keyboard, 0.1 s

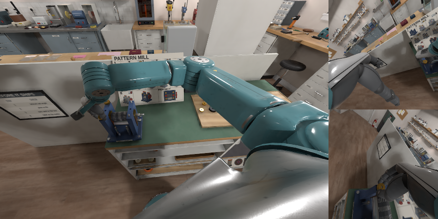R -260 349 278, 0 100 -1, -85 0 53, 17, tips 13 29 124, 23 59 125, 7 63 125. L -375 61 111, 0 100 0, 50 0 -87, 96, tips 15 12 123, 21 -106 124, 4 -106 125. Base. Head -30 48. Camera 1383, 0 74 67, 100 0 0

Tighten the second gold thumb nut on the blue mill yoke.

R> q2 x17
